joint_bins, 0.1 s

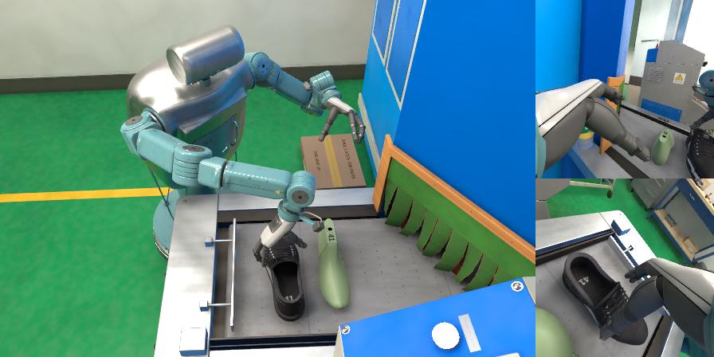R joints 130 10 -119 49 108 -104 153, 678 -198 127, 16 19 -97, -48 -84 -24, 96, tips 15 -12 123, 21 106 124, 4 106 125. L joints 47 39 -4 138 45 -66 71, 575 168 235, 41 -77 -50, -90 -25 -36, 96, tips 15 12 123, 21 -106 124, 4 -106 125. Torso joints 89. Camera 1135 -700 1135, -49 49 -73, 73 69 -3

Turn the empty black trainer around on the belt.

123 125 126 125 125 129 130 255 128 128 128 128 128 128 128 128 128 128 128 128 129 128 128 128 255 128 128 128 128 128 128 128 128 128 128
